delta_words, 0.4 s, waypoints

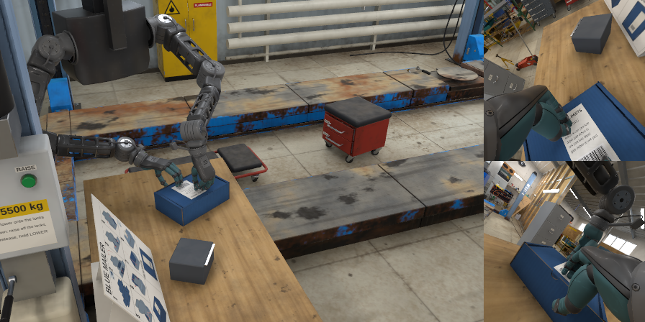R -257 987 1510, 45 88 -15, 83 -48 -28, 51, tips 15 14 125, 21 80 125, 4 80 125, -13 80 122. L -158 962 1444, -27 93 26, -68 -38 63, 0, tips 14 -38 124, 21 -47 125, 4 -49 124, -13 -51 122. Base. Camera 1879, 0 51 86, 100 -1 0

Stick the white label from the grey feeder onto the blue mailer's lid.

R left 1 down 2 away 1 tipaway 0 close 2t500501500i500499500m500496499r500500500 L left 45 up 10 near 4t502494498i500497500m500500500r500500500 B500500500
